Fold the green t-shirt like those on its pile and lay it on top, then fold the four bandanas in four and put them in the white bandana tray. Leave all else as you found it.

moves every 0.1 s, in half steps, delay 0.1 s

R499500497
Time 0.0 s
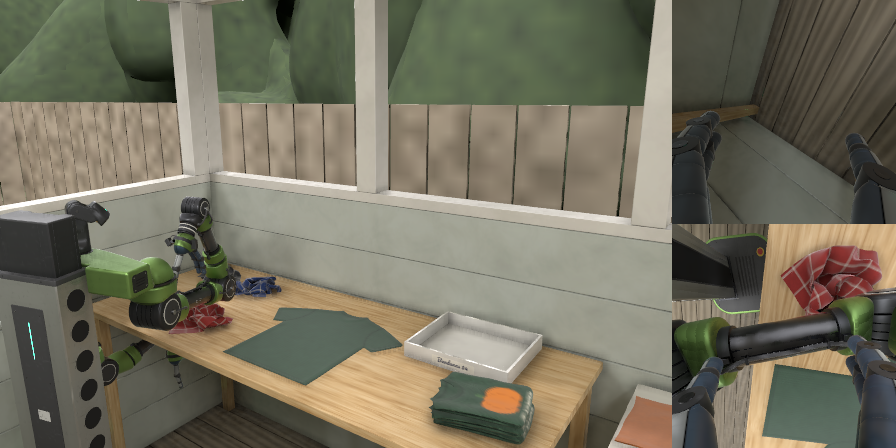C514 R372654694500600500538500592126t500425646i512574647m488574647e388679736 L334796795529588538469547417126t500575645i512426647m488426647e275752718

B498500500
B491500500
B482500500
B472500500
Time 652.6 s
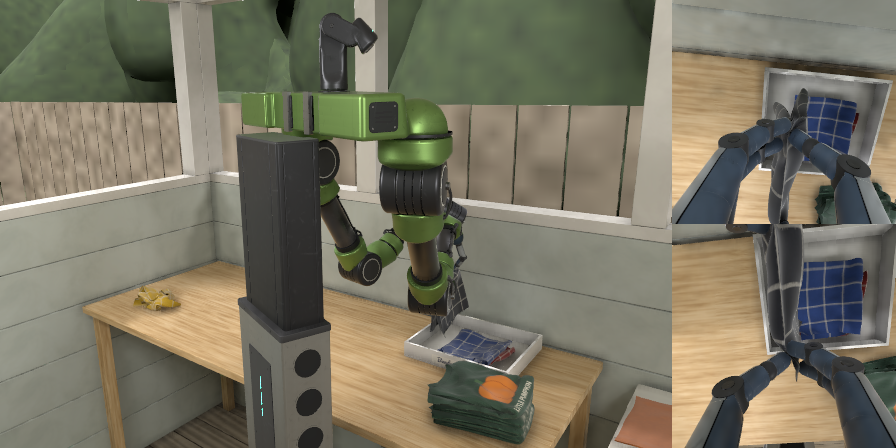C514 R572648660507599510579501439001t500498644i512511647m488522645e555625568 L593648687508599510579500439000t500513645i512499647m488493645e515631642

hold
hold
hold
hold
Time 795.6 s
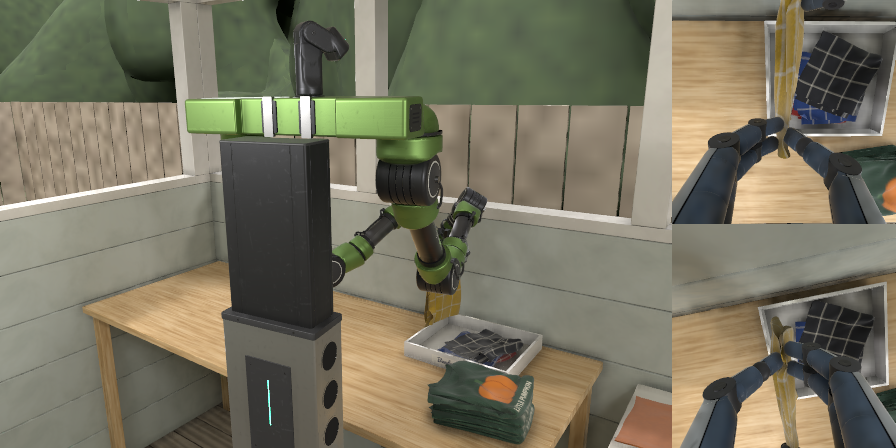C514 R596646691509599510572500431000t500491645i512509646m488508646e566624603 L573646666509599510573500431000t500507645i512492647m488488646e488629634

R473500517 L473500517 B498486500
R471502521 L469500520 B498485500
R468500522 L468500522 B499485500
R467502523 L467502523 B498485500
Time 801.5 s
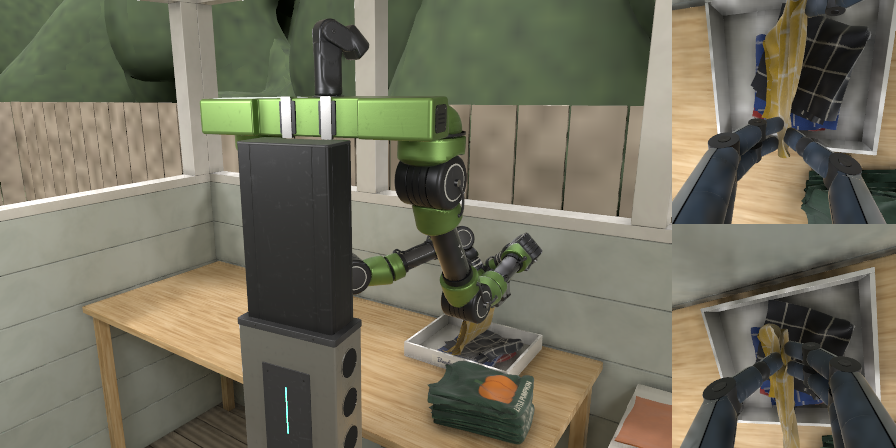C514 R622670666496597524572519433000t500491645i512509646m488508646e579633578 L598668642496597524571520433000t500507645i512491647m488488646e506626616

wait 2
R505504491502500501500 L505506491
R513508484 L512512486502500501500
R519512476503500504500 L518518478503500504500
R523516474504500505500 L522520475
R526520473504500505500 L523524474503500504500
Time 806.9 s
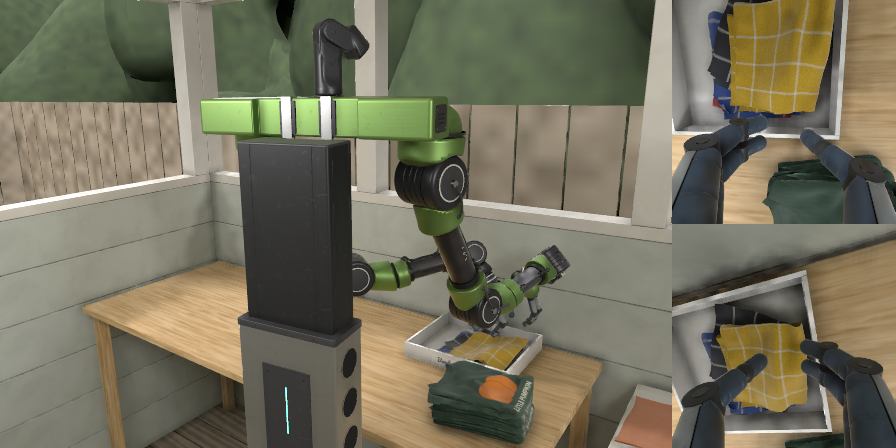C514 R638675648500598520570514430034t500474645i512525647m488525647e583633572 L605673625501598520571513431034t500526645i512475647m488475646e508626610

R485436490 L428446482
R484444492 L434456483
R488462493 L452472488
L472486492
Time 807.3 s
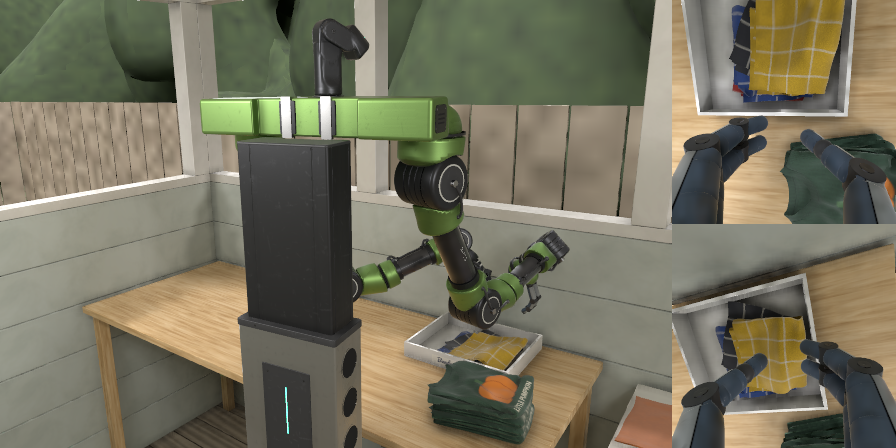C514 R636665647500598520570514430034t500474645i512525647m488525647e583633571 L594664622501598520571513431034t500526645i512475647m488475646e500631608

R496492498
hold
hold
hold
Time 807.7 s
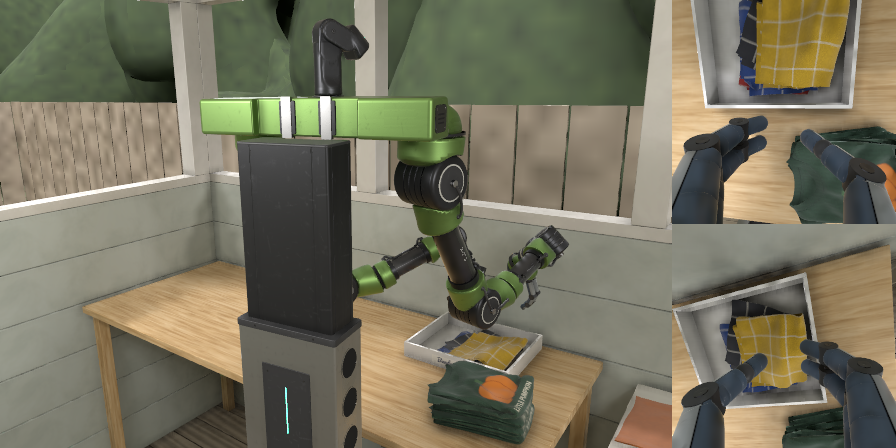C514 R636662647500598520570514430034t500474645i512525647m488525647e583633571 L591662621500598520571514431034t500526645i512475647m488475646e498633608

R493498492500498496500t500496500i500504500m500504500 L487498502501502498500t500505500i500496500m500496500
R487496486501498494500t500487500i500512500m500512500 L474494507502502496500t500513500i500487500m500487500
R481494481502496492500t500480500i500520500m500520500 L462494512505502496500t500521500i500480500m500480500
R478490477504496493500t500475500i500525500m500525500 L456492515506502494500t500525500i500474500m500475500
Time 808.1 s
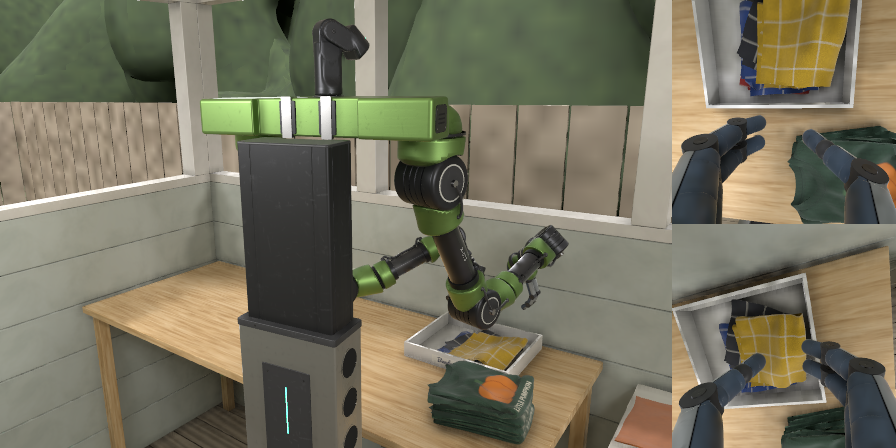C514 R635662646501598520571513431042t500470645i512529647m488529647e582634571 L590662622501598520570514430043t500531646i512471647m488471646e497633608

R477490474505496491500t500474500i500528500m500527500 L453492516506504494500t500526500i500474500m500473500
R477490472505496491500t500474500i500526500m500528500 L450492517506504494500t500527500i500472500m500474500
R475490471506494489500t500478500i500518500m500518500 L446490517506506492500i500483500m500481500
R473490470504494488500i500512499m500511499 L442490519506504492500t500511500i500489500
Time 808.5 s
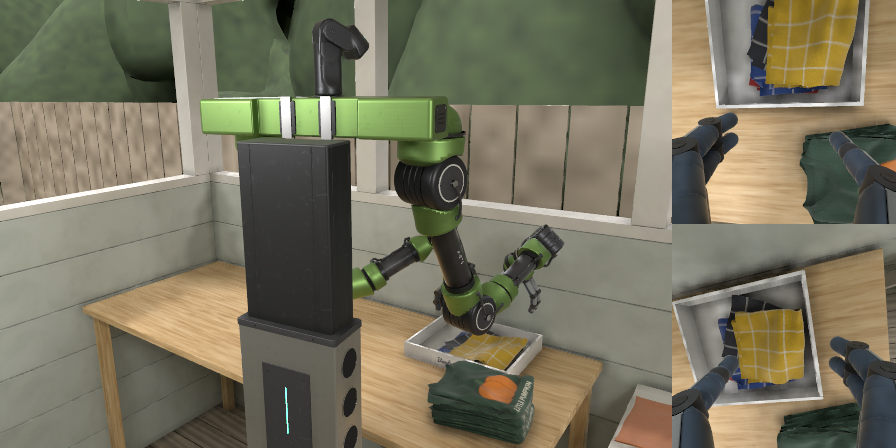C514 R632660642505597523573511433113t500434646i512564648m488565648e577637566 L582660625505597523569513429114t500567646i512435648m488436647e488637607

R469490468505494487500i500507499m500506499 L437488521507506490500t500506499i500494499m500493499
R469488465505494487500 L435488524507506490500
R467488464505494487500 L431488524509506491500
R468486463507492488500 L431488524509506491500m500499500
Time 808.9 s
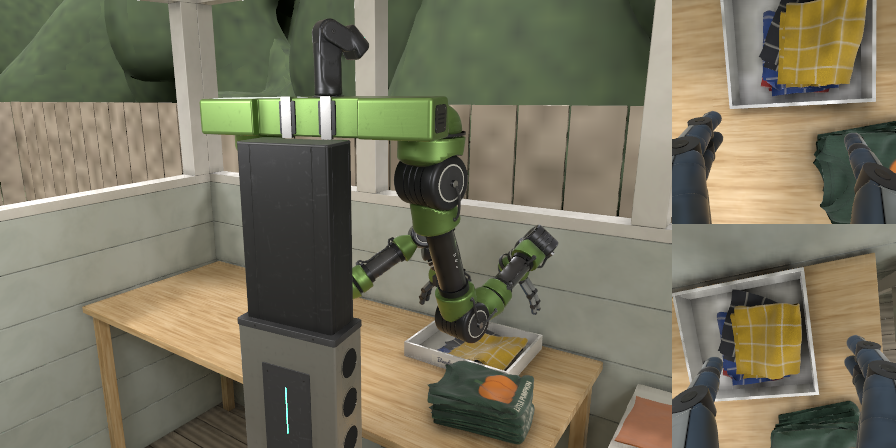C514 R628658638511596525576509435126t500425646i512573647m488573647e573639563 L575658628510596526568512428126t500575645i512427647m488427646e481640607

R466486462507492488500 L428486525509506491500
R466488462507492488500 L428486525509506491500
R466488462505494487500 L428486525509504491500
R468488463505494487500 L431488524507504490500
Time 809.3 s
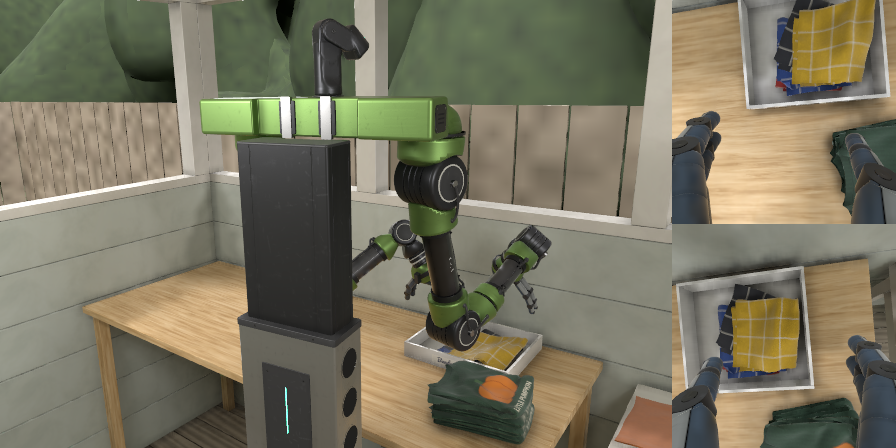C514 R623656631517594530579505439126t500425646i512574647m488574646e565642556 L563656632517594530566512426126t500575645i512426647m488426646e468643605

R469488465505494487500 L433488523507504490500
R470490466505494487500 L437490521506506492500
R471490469507494488500 L441490521508506493500
R475490471506494489500 L445490518508504493500
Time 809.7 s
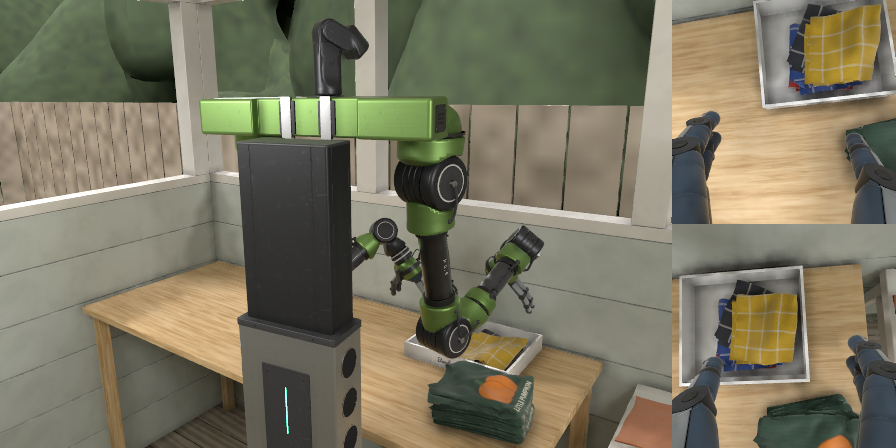C514 R619654627522592532581501441126t500425646i512574647m488574646e560643552 L554654636522592533565512425126t500575645i512426647m488426646e460644603

R476490473505494491500 L449490518508504493500
R477492474503494490500 L452492518506504494500
R479492475503496490500 L456492515506504494500
R482494479502496492500 L461494513
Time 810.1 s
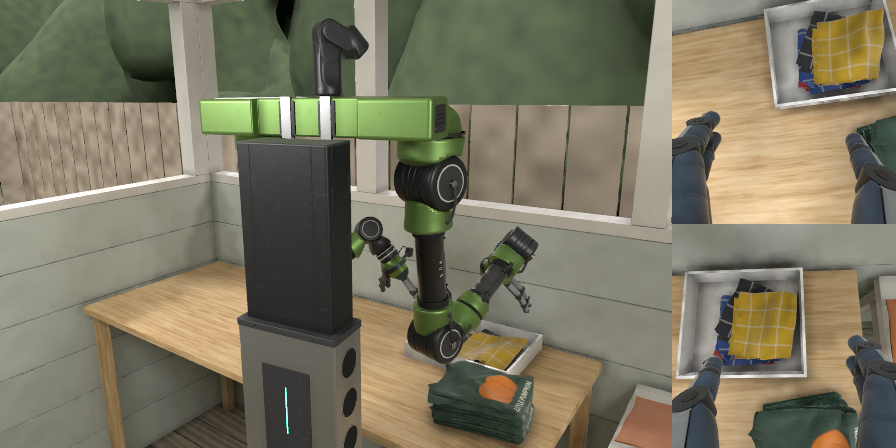C514 R615652623526590536583498444126t500425646i512574647m488574646e554644548 L546652639526590536563512424126t500575645i512426647m488426646e453644599

R488496485503498495500 L470496509504502497500
hold
hold
hold
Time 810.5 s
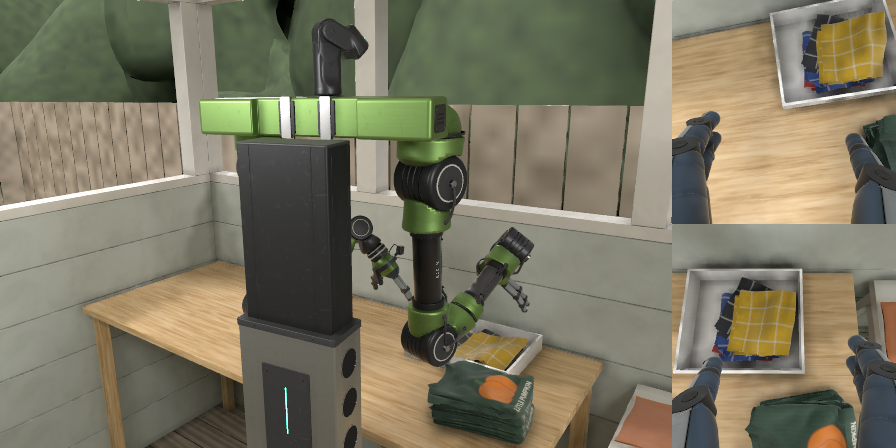C514 R613651620529588537584496445126t500425646i512574647m488574646e551644546 L541651640529588537562512423126t500575645i512426647m488426646e449644597

hold
R498500499
hold
hold
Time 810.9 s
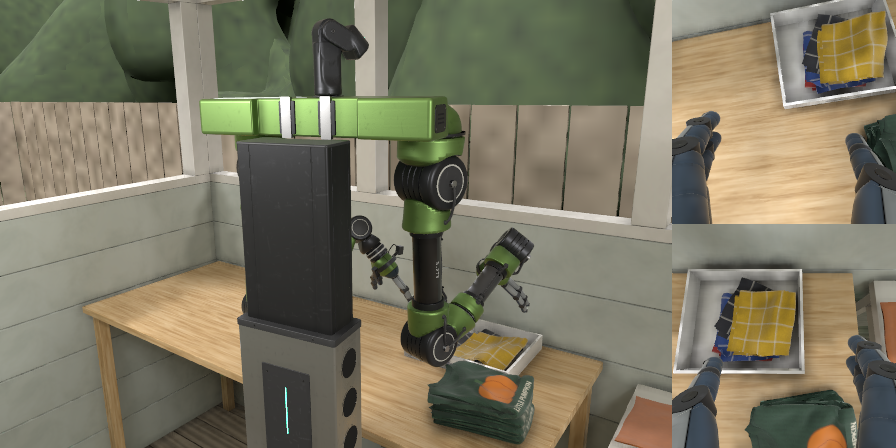C514 R613651620529588537584496445126t500425646i512574647m488574646e551644545 L540651641528588537562512423126t500575645i512426647m488426646e449644597

hold
hold
hold
hold
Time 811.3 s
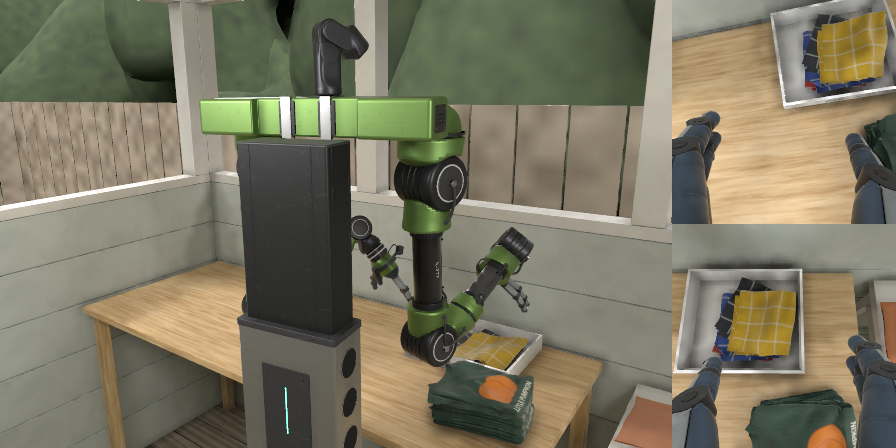C514 R613651620529588537584496445126t500425646i512574647m488574646e551644545 L540651641528588537562513423126t500575645i512426647m488426646e449644597

done
